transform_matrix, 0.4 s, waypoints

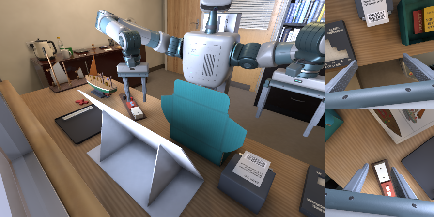R 561 -131 129, 0 0 -100, 55 -83 0, 63. L 468 431 165, 0 0 -100, -20 -98 0, 128. Base. Camera 1050 365 492, -70 -49 -52, -57 82 -1
right matrix: 0.833 0.553 -0.004 0.561 0.553 -0.833 0.001 -0.131 -0.003 -0.003 -1.000 0.129; gripper: 0.063
left matrix: 0.979 -0.203 0.002 0.468 -0.203 -0.979 0.001 0.431 0.001 -0.001 -1.000 0.165; gripper: 0.128
base: 0.000 0.000 0.000

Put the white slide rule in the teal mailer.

right matrix: 0.928 0.371 -0.005 0.629 0.371 -0.928 -0.004 -0.243 -0.006 0.001 -1.000 0.116; gripper: 0.055
left matrix: 0.979 -0.203 0.002 0.468 -0.203 -0.979 0.002 0.431 0.002 -0.002 -1.000 0.165
